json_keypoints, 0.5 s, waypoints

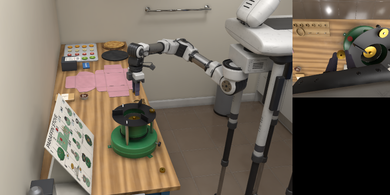R 727 -80 1012, 0 0 -100, -23 97 0, 24. Base. Camera 953 1335 1768, -17 -86 -48, -98 19 1
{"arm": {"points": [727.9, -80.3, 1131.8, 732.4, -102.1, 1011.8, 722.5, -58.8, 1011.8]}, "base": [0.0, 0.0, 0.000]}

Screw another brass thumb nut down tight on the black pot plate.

{"arm": {"points": [752.2, -63.8, 1137.2, 761.3, -67.2, 1017.2, 742.8, -59.4, 1017.2]}, "base": [0.3, -0.2, 0.000]}
